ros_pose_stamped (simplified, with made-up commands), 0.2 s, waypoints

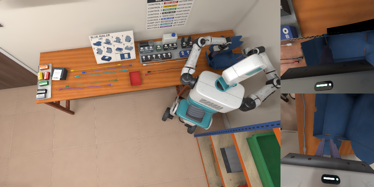R 603 -180 900, 20 13 -97, 80 54 24, 22. L 558 60 880, 8 5 -100, 56 -83 0, 0. Base. Camera -551 351 2217, 28 14 -95, 44 -90 0
right_pose: {position: {x: 0.6031, y: -0.1801, z: 0.9004}, orientation: {x: 0.467, y: 0.876, z: 0.107, w: 0.059}}
right_gripper: {position: 0.0217}
left_pose: {position: {x: 0.5580, y: 0.0598, z: 0.8802}, orientation: {x: -0.955, y: -0.292, z: -0.043, w: 0.012}}
left_gripper: {position: 0.0000}
base: {forward: 0.0000, left: 0.0000, turn_left: 0.000}

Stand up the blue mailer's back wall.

right_pose: {position: {x: 0.6328, y: -0.1604, z: 0.8935}, orientation: {x: 0.470, y: 0.874, z: 0.106, w: 0.059}}
left_pose: {position: {x: 0.5588, y: 0.0617, z: 0.8754}, orientation: {x: -0.955, y: -0.293, z: -0.042, w: 0.015}}
base: {forward: 0.0000, left: 0.0000, turn_left: -0.001}
